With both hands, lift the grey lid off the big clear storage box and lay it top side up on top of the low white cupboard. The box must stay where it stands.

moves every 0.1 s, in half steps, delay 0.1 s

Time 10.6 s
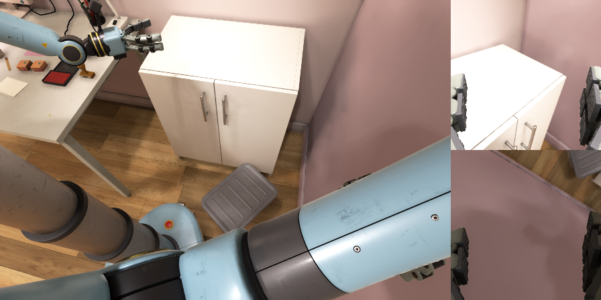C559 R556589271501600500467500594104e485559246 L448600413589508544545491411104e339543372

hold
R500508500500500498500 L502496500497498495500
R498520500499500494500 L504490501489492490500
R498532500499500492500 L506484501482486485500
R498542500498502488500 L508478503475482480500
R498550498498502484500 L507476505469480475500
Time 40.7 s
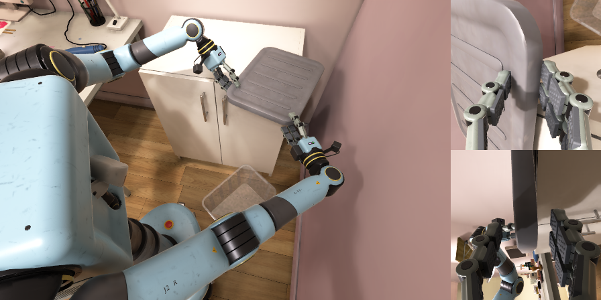C559 R550653370470510595497599488057e502628274 L505654411557571460434569530029e397630414

L498500500
L497498510
R502498498 L494496523
R503498494 L493494544495498503500
R504498486 L491494557493496505500
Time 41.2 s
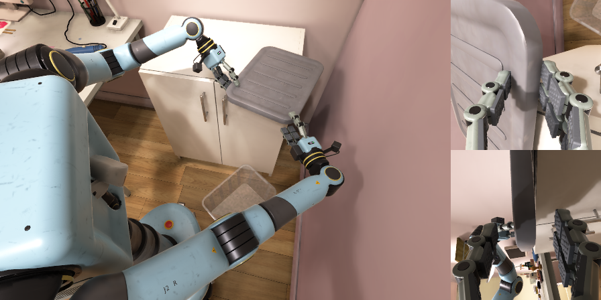C559 R550653370470510595496599488057e502628273 L504654415557571459435570530029e397628415

R506498477 L488496569493496505500
R509496467 L486498577495494505500
R515494458 L488500579495490505500
R515494454 L490502581495486505500
R513494457 L490506581497482506500
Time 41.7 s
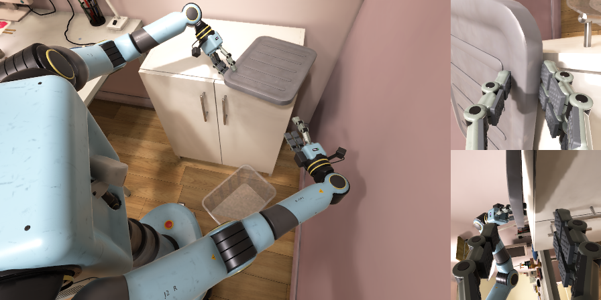C559 R553652361470510595497599488058e501633268 L502653435559571460433570525029e400623419

R509496469 L492510578497478506500
R505498483 L496514564497476506500
L503514549497476506500
L504514529497480506500
R500498502 L502510514497486506500
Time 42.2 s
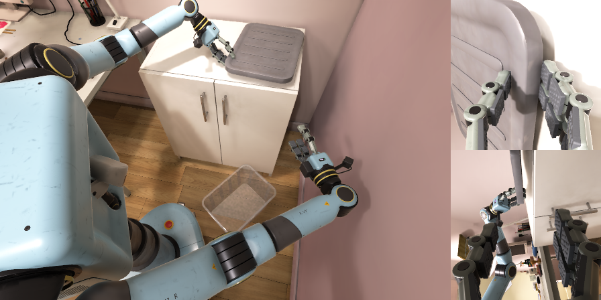C559 R554652355470510595496599488057e501635265 L501656453566571474430570514029e401622419

L499506504
hold
R500500500
hold
L496502497493500505513
hold
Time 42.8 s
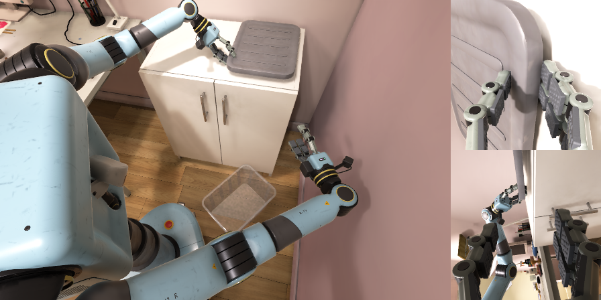C559 R554652356470510595496599488057e501635266 L502657454567571477430570511029e400622419

L498500498
hold
hold
L492498501
L483496506
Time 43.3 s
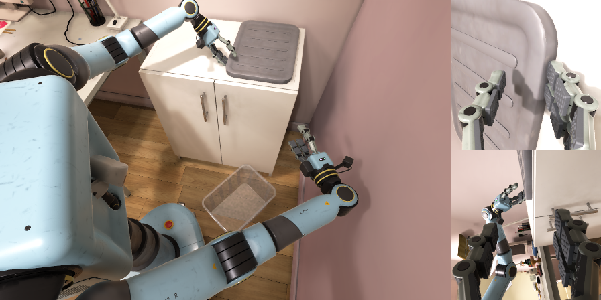C559 R555652356470510595496599488057e501635266 L501657454565572475428569509043e401622419

L470488510
L464478511500500500515
L462468512
L462460512
L468456511
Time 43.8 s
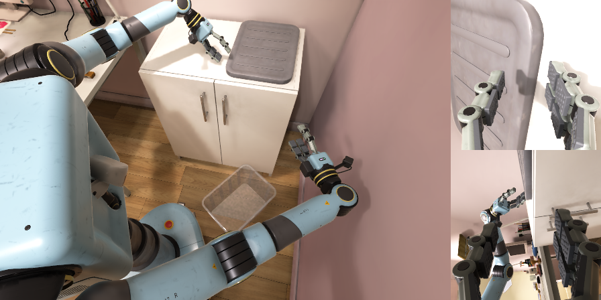C559 R555652356470510595496599488057e501635266 L493652457565572475428569509054e391612423

L477458507
L485468504
L490478502
L494488501
hold
